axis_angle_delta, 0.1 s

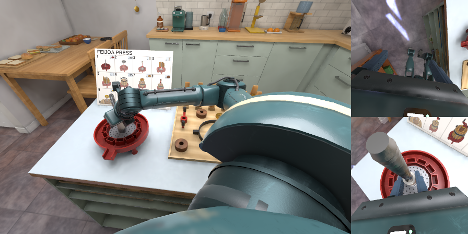R 535 -253 117, 66 -5 -75, -7 -100 1, 29. L 413 225 342, 0 0 -100, 0 -100 0, 110. Base. Head -50 41. Camera 84 -64 511, 49 -58 -66, -76 -65 0

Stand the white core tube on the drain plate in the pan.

right position: 0.0 0.0 0.0; rotation: 0.75 0.66 -0.01 0.4; gripper: 1.9
left position: 0.0 0.0 0.0
base: 0.0 0.0 0.0
head: 0.1 0.0
